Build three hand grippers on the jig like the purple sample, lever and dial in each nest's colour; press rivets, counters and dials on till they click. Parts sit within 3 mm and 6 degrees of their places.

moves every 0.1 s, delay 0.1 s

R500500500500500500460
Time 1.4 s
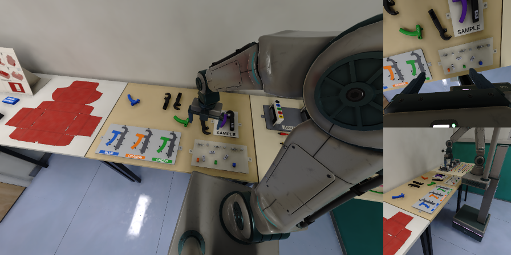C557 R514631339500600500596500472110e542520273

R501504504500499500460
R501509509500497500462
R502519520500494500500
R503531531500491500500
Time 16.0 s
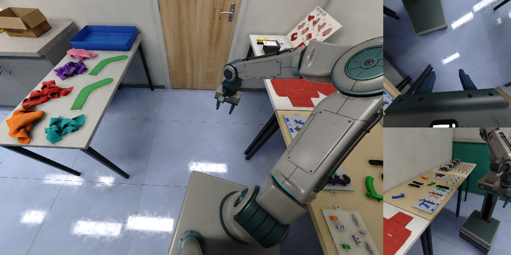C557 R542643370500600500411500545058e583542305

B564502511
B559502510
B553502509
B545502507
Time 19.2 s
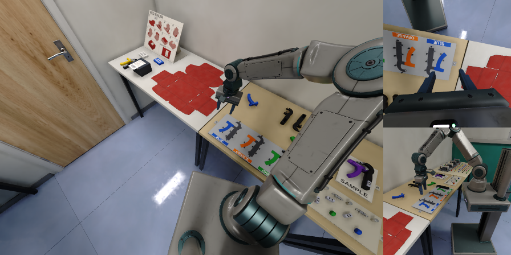C557 R543643370500600500411500546058e583542305

R499500500 B510500442
B508500450
B507500458
B505501468
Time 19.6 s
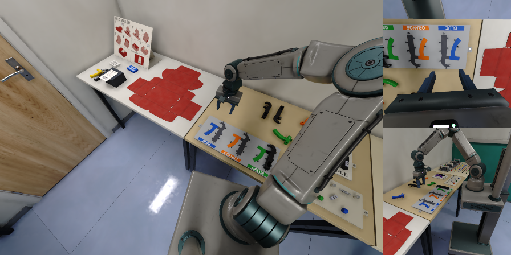C557 R543643370500600500411500545058e583542305

R499500500 B504501478
B503501487
hold
R499500500
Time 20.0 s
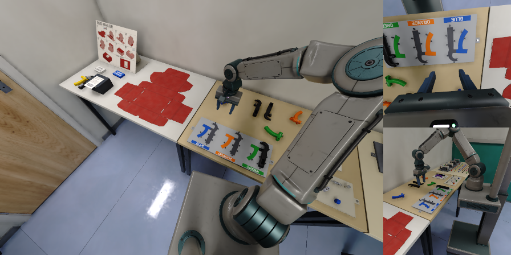C557 R542643370500600500411500546058e583542305

hold
hold
hold
hold
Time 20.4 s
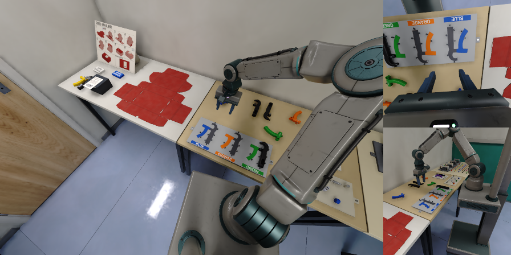C557 R542643370500600500411500545058e583542305

hold
R505502502500506500500 B500500500
R510504506500514500500
R519507511500526500500
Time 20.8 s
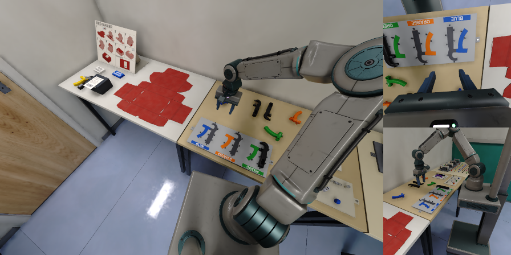C557 R543643370500600500412500548058e583542305

R527510515500536500500
R532512518500543499500
R534513519500545499500
R535513520501546499500
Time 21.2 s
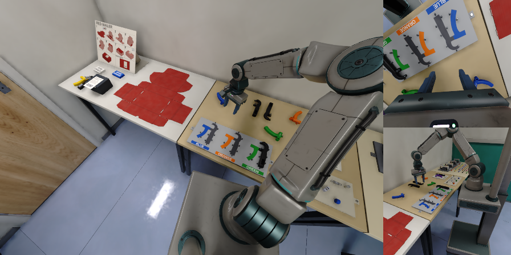C557 R553647376500600500445500583058e582543307

R535513520501546499500
R534513519501546500500
R534513519500546500500
R535513519500546499500
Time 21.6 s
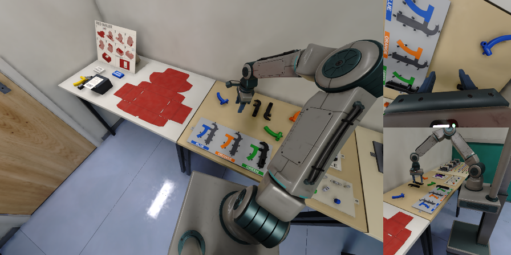C557 R568653384500600500509500600058e582547312

R534513520500546499500
R534513520501546499500e504517514
R535513519501546499500
R535513519501546499500
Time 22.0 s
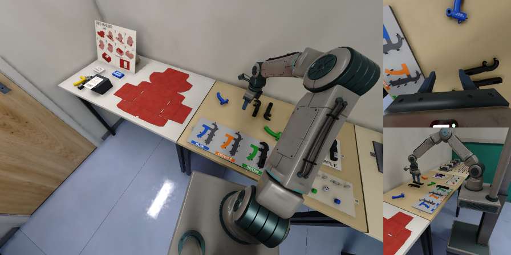C557 R582658393500600500569500572058e583554318

R533513520501546499500
R533513520501546500500
R534513519501545500500
R533513519501544499500
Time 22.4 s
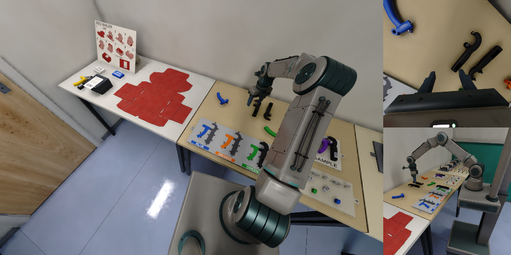C557 R597664401500600500599500513058e584563325

R529513517500540499500
R521514513500528500500
R512513507501516500500
R505508502501507499500
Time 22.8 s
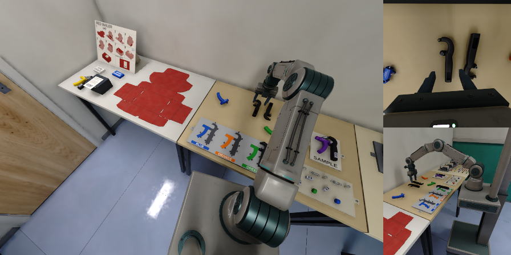C557 R609670408499600499591500458058e585575332

hold
R500500500500500500500
hold
hold
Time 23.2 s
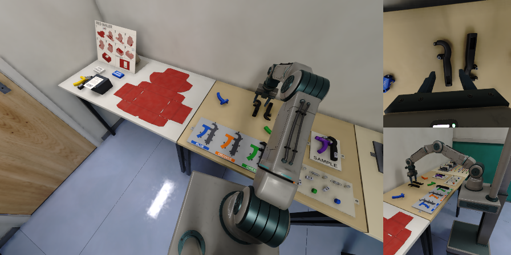C557 R610672408500600500588500452058e585576333

R500508498500500500482
R500517497
R500524497
R499524497500501500500
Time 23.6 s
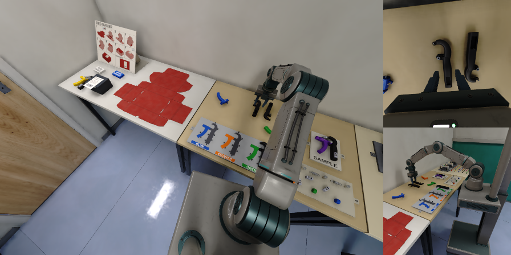C557 R610676408500600500588500452040e585578333

R499517498
R500509499
R500503500
hold
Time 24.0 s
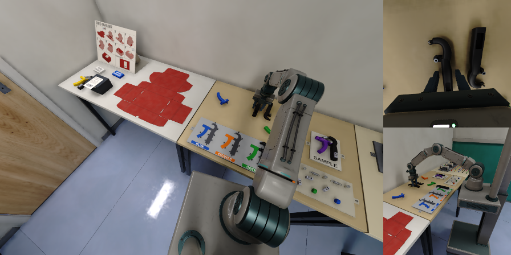C557 R610683407500600500587500452040e586581334

R500499500500500500460
hold
hold
R500500500
hold
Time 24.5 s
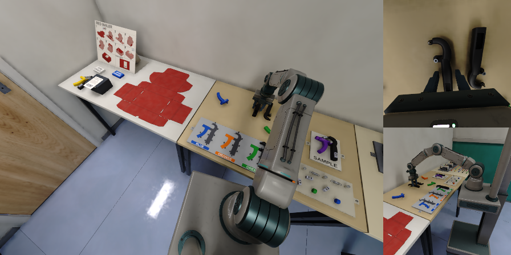C557 R610683407500600500587500452040e586581335

hold
hold
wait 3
R500491500
R499480498
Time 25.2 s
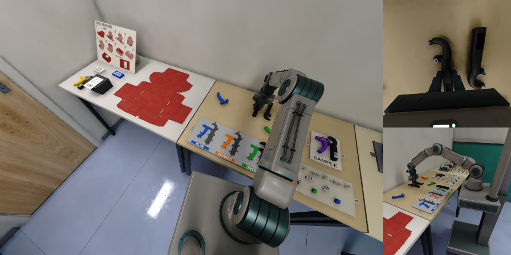C557 R610683407500600500587500452025e586581335

R492468488
R482465474
R472474459
R465488447e488450471
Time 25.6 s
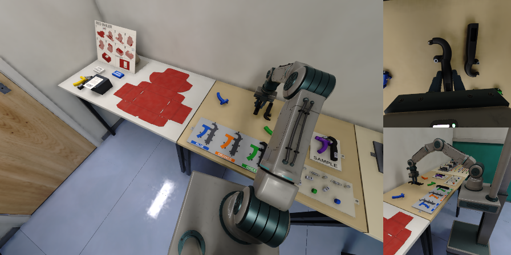C557 R606672402500600500588500452025e583569329

R461498442
R460499442500499501500
R460500442
R460500442
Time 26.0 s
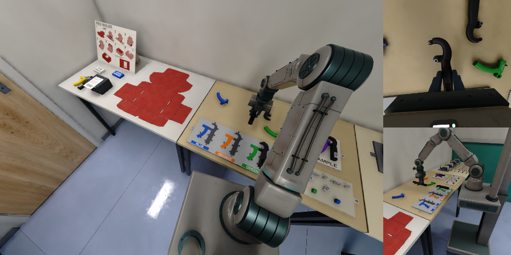C557 R590669379500600501588500452025e577549317

R460500442
R460499443499499500500
R462501445
R465503450
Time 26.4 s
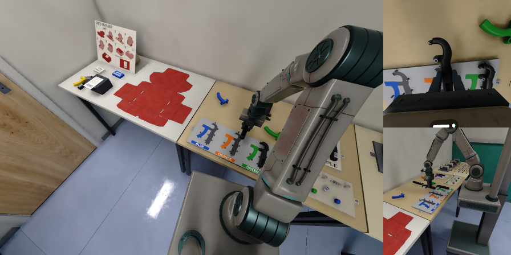C557 R573669355500600501588500453025e567537307

R476508465
R487511481
R495509494
hold
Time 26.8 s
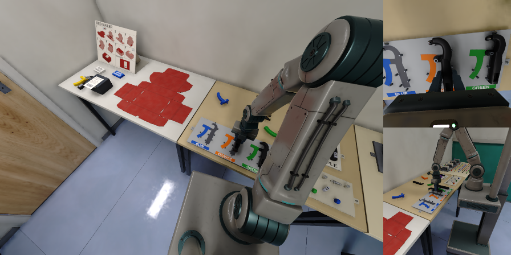C557 R563672340500600500589500454025e561533304

R500500500
hold
R501501500
R500506499
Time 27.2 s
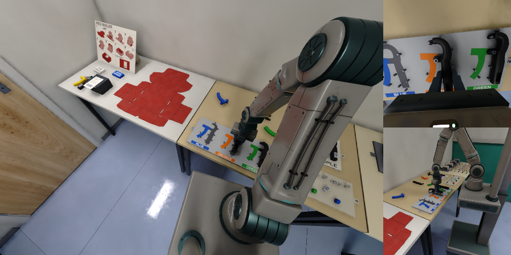C557 R562673340500600500589500454025e561534304

R500512499
R500514499
R500512500
R500509500
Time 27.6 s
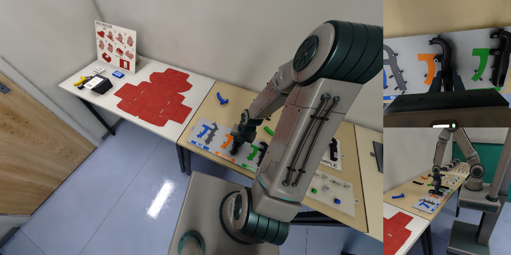C557 R562677339500600500589500454025e561536308

R500508500
hold
hold
hold
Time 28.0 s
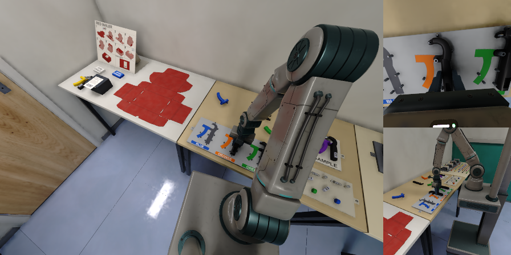C557 R562681339500600500589500454025e561539311

R500501500500499500510
R500501500500499500508
hold
hold
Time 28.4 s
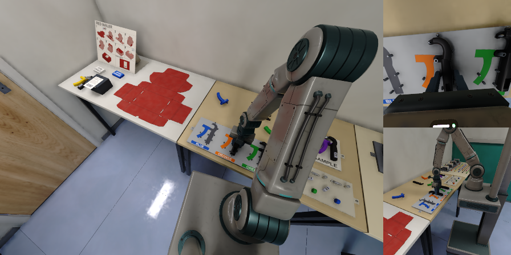C557 R562681339500600500589500455033e561539311

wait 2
R500491500
R502482502500501500525
R512475512
R524475524
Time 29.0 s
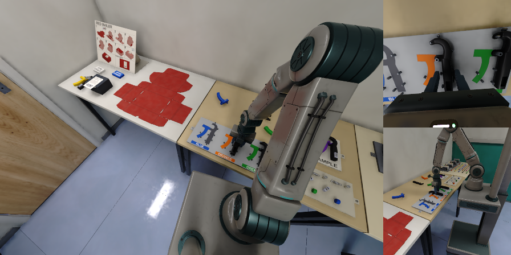C557 R562677339500600500589500454053e561536308

R536484537500501500500
R543494544
R547500547500501500500
R548501548500502500500
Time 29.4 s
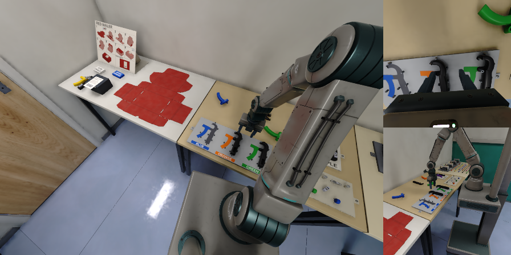C557 R576670353500600500588500453058e569537307

R547501548e528527519
R547501548
R547500548501501499500
R546500548501502499500
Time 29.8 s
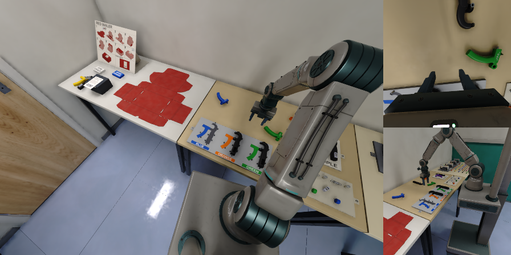C557 R596670374500600500587500451058e580548315

R546500548
R546501548500501500500
R545501547500501500500
R540502543
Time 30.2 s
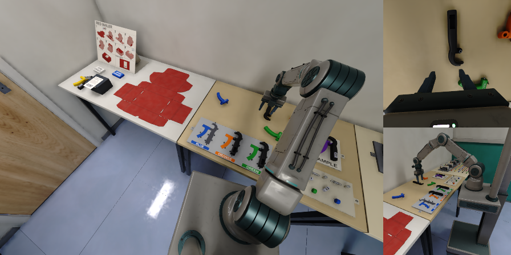C557 R616670393499600500586500449058e589565324

R528504531501501499500
R516505518
R507503509
hold
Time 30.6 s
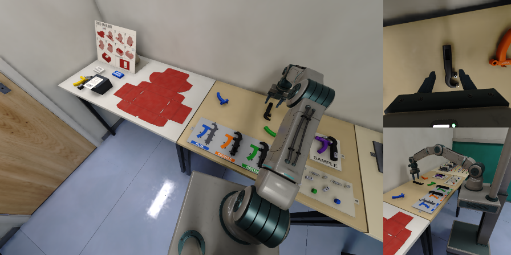C557 R628672406499600500585500448058e593584331

hold
hold
R500509499500500500482
R500518497
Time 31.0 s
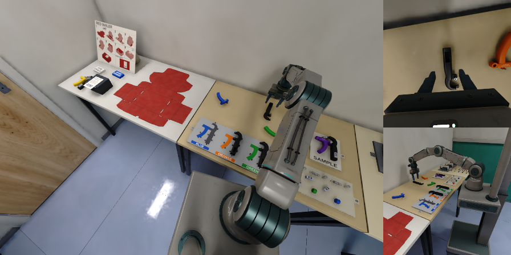C557 R629672407500600500585500448058e593586332

R500524496
R500523497
R500517499
R500509500
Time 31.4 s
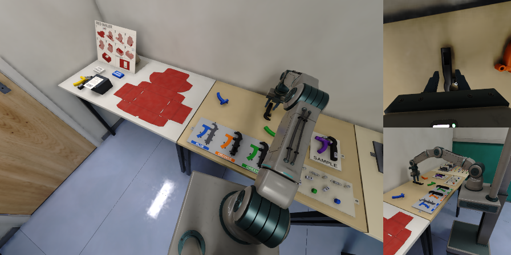C557 R629681406500600500585500448040e594589333

hold
hold
R500500500
R500500500500501500460
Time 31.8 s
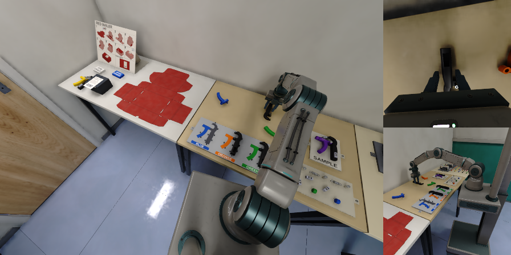C557 R629683406500600500585500448040e594590333

hold
hold
hold
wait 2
R500491500
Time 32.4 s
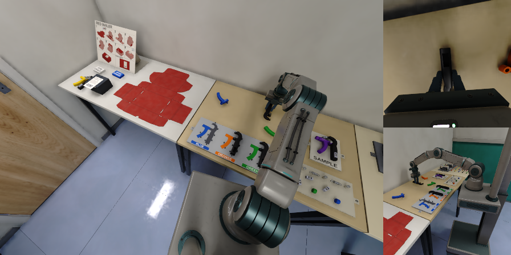C557 R629683406500600500585500447025e594590333

R498481499500498500500
R489470494500489500500
R477467487500478500500
R464476481500467500500
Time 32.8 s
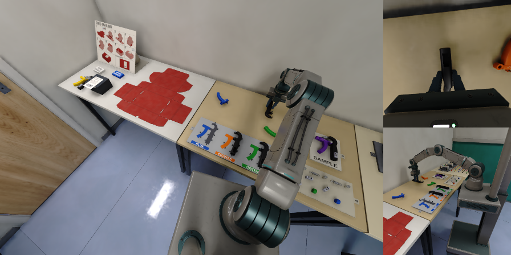C557 R626675404500600500590500457025e593584331

R455490477499459500500e494459481
R451499475499455501500
R451500475499455501500
R452500475499455501500
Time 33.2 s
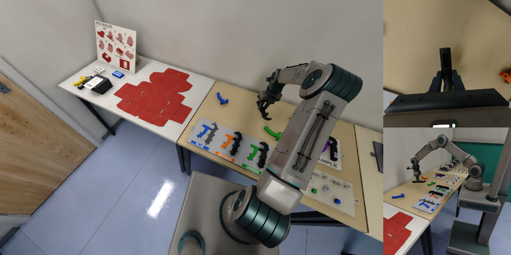C557 R607670395500600501599500515025e591566324

R451500475499455500500
R451500475499455500500
R451499475499454501500
R451500476499454501500
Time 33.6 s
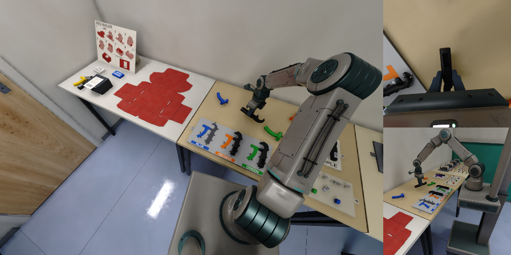C557 R586670385501600500568499573025e587556318

R451500476500455501500
R450500475500455501500
R451499475499455500500
R451500475499455500500
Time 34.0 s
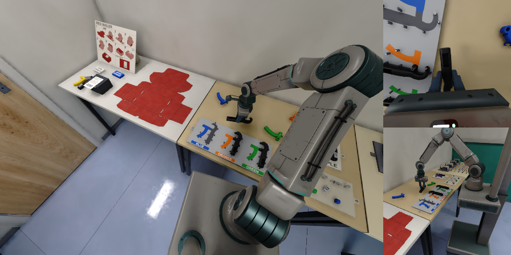C557 R566670374500600501508499600025e584550315

R451500476500455500500e494496499
R451500475500454501500e494498501
R452500476499455501500e491499504
R453501477499457500500e489501507
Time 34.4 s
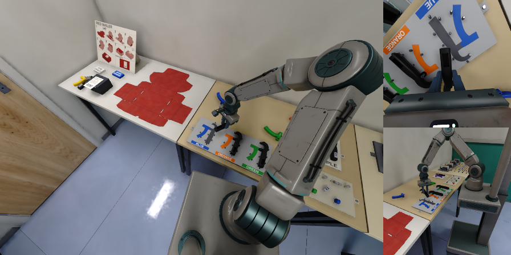C557 R545670364500600501444500583025e580548314

R457504479499461500500e489503509
R471508485500473501500e491506510
R485511492500486501500e495507509
R495509497500495500500
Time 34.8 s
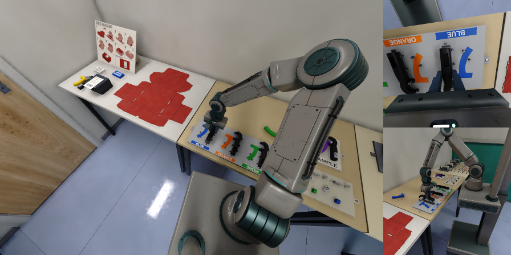C557 R530673357500600501412500548025e576549318

hold
R500500500500500500500
R501499500
hold
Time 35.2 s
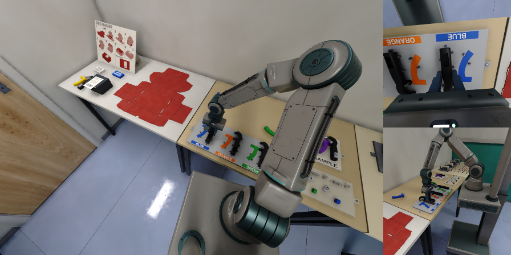C557 R529674356500600500411500545025e575550320

hold
hold
R500504501
R500509502500501500500
R500511502
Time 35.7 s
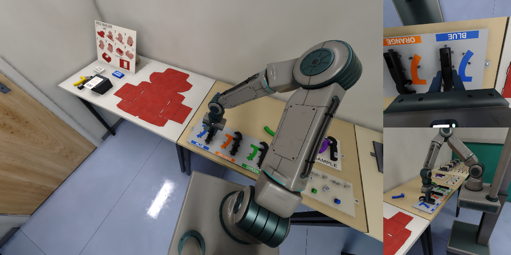C557 R529675357500600500411500545025e574552321

R501509500
R500508499
R500507499
R500505500
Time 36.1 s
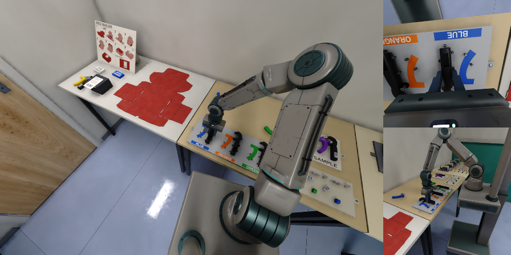C557 R529679357500600500411500546025e574553323

hold
hold
R500501500500500500510
R500501500500500500508
